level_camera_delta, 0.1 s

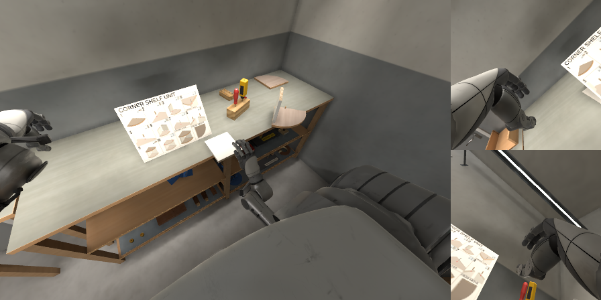R 50 554 467, -48 3 88, -3 -100 2, 44, tips 14 20 134, 25 81 135, 7 81 136, -11 82 131. L -550 341 332, -32 90 29, 40 41 -82, 53, tips 13 -16 134, 25 -85 135, 6 -86 135, -11 -86 131. Base. Head -32 50. Camera 700, 0 77 64, 100 0 0

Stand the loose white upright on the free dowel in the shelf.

R491553499502497503501t500500500i500500500m500500500r500500500 L500500500500500500501t500500500i500500500r500500500 B500500500
